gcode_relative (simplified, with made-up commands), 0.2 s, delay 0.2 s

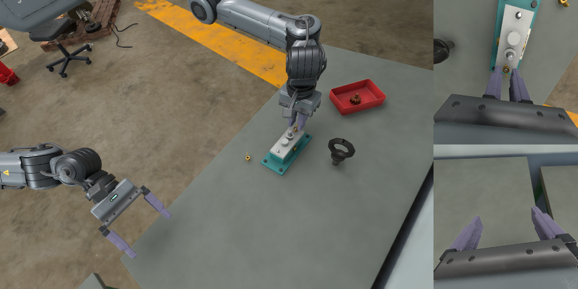R 524 -244 954, 79 0 -62, 10 -99 12, 94. L 603 239 893, 0 0 -100, -100 -2 0, 19. Base. Camera 818 -193 1456, -51 34 -79, 73 65 -20

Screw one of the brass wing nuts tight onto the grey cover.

T2 G91 G1 X-0.2 Y0.3 Z-0.2
